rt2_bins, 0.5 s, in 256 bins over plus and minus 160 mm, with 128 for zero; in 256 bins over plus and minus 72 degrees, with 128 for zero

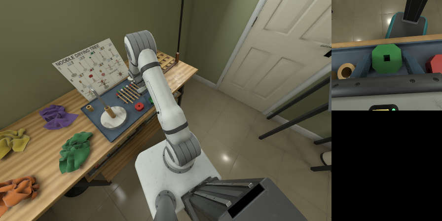R 496 -48 24, -63 -24 -74, -36 93 0, 67. Base. Camera -14 117 673, 48 -26 -84, -47 -88 0

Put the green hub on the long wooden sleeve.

0 128 128 128 129 128 128 211 128 128 128
